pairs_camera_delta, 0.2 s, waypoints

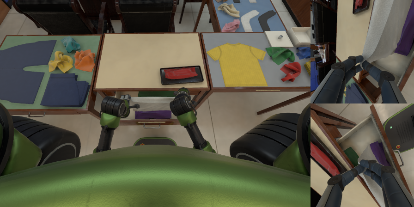R 140 -24 774, 0 13 99, -42 90 -12, 0, tips 0 -4 143, 12 4 144, -12 8 146. L -162 -25 742, 0 -45 90, 9 89 44, 0, tips 0 5 146, 12 -6 148, -12 -4 147. Base. Head 0 69. Camera 1638, 0 -36 -93

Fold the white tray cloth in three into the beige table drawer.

R: position x=+0 y=+0 z=+0 rotation rx=-0.1 ry=+0.0 rz=+0.0 grip=+1 thumb thumb_x=+0 thumb_y=+6 thumb_z=-3 index index_x=+0 index_y=-4 index_z=-2 middle middle_x=+0 middle_y=-8 middle_z=-4 | L: position x=+0 y=+0 z=+0 grip=+1 thumb thumb_x=+0 thumb_y=-16 thumb_z=-8 index index_x=+0 index_y=+14 index_z=-6 middle middle_x=+0 middle_y=+12 middle_z=-6 | base forward=+0 left=+0 turn_left=+0.0
